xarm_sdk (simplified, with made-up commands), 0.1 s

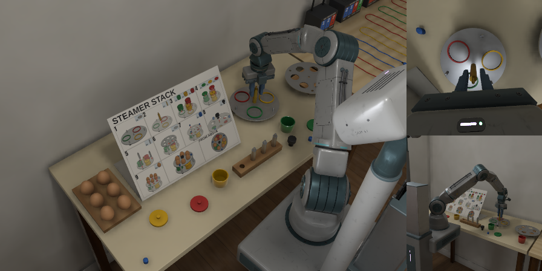R 537 -312 72, 0 -1 -100, -49 -87 1, 26. Base. Camera -162 700 1187, 46 -48 -75, -72 -70 0
arm.set_servo_cartesian([536.7, -312.1, 72.1, 179.5, -0.1, -29.6])
arm.set_gripper_position(203)
base.move(0.0, 0.0, 0.0)

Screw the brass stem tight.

arm.set_servo_cartesian([536.1, -311.4, 72.0, 179.5, -0.1, -29.6])
arm.set_gripper_position(2)
base.move(-0.1, 0.0, 0.0)
